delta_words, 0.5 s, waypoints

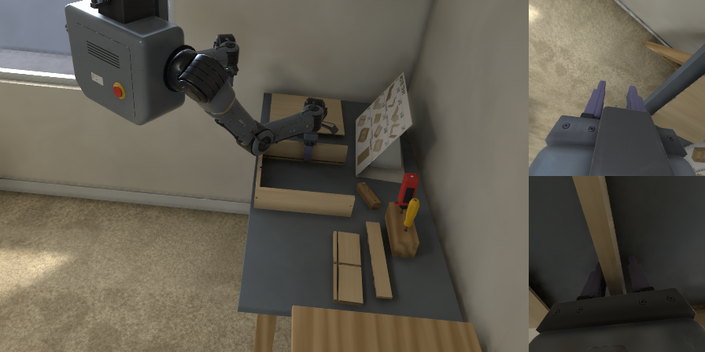R 261 1158 1666, 0 100 0, -5 0 -100, 40. L -86 1067 1976, 1 100 0, 94 0 33, 40. Base. Camera 1192, 5 61 79, 100 -8 0

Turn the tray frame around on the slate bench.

R down 2 away 1 cw 1 close 40 L right 0 tipaway 0 B500500500
